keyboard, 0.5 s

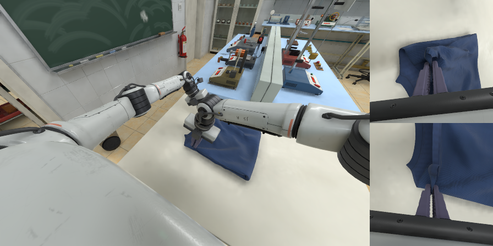R 46 485 333, -11 98 16, 83 18 -53, 6. L 144 485 516, 57 79 -23, 65 -61 -46, 7. Base. Head 32 46. Camera 1334, 0 72 70, 100 0 0

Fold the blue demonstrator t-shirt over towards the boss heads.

R> a2 f7 w1 i1 j1 z9 L> a3 f3 w1 i2 j4 z8
